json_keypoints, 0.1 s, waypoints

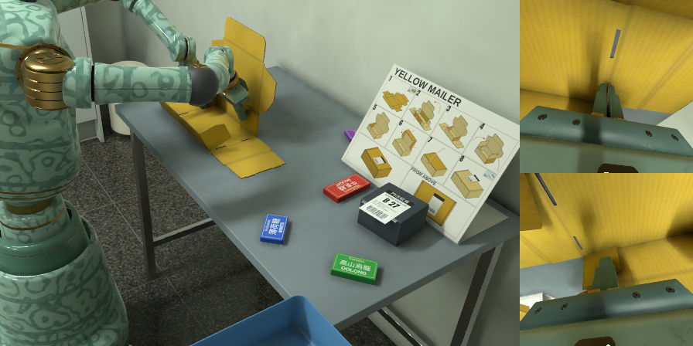R 628 -54 57, 38 3 -93, -9 100 0, 0. L 578 138 17, 29 1 -96, -7 100 -1, 2. Base. Camera -31 -1387 864, 40 73 -56, 89 -46 3
{"right": {"points": [583.0, -57.8, 168.2, 629.0, -63.6, 57.1, 627.1, -43.7, 57.1]}, "left": {"points": [543.5, 136.1, 132.1, 577.3, 148.9, 17.2, 578.9, 126.8, 17.3]}, "base": [0.0, 0.0, 0.000]}

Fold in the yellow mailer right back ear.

{"right": {"points": [584.3, -59.0, 167.2, 629.9, -63.5, 55.9, 628.0, -43.6, 56.1]}, "left": {"points": [545.6, 136.7, 123.2, 577.8, 148.8, 7.8, 579.3, 128.8, 7.8]}, "base": [-0.3, 0.3, 0.000]}
